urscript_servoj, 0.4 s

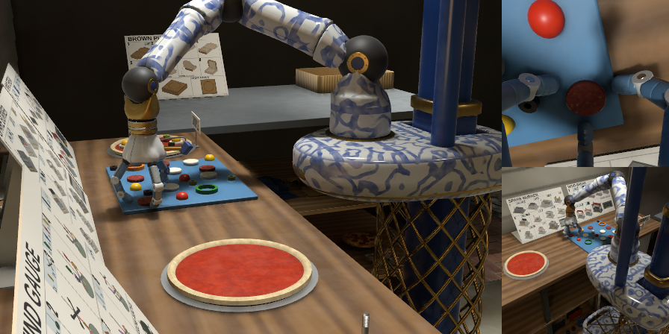R joints -141 -64 -124 95 -62 57 -4, 557 -24 18, 0 -1 -100, 73 68 -1, 59, tips 0 -38 139, 33 19 140, -33 19 139. Torso joints 519. Base. Camera 743 1281 459, -30 -91 -27, -95 31 -1
servoj([-2.4535, -1.1087, -2.1692, 1.6636, -1.0836, 1.0028, -0.0674])
rq_move(148)
set_thumb([0.000, -0.038, 0.139])
set_index([0.033, 0.019, 0.140])
set_middle([-0.033, 0.019, 0.139])
set_torso([0.519])
set_base([0.000, 0.000, 0.0000])

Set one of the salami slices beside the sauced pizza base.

servoj([-2.4569, -1.1148, -2.1747, 1.6622, -1.0898, 0.9978, -0.0637])
rq_move(168)
set_thumb([0.000, -0.033, 0.134])
set_index([0.029, 0.017, 0.134])
set_middle([-0.029, 0.017, 0.133])
set_base([0.000, 0.000, -0.0001])
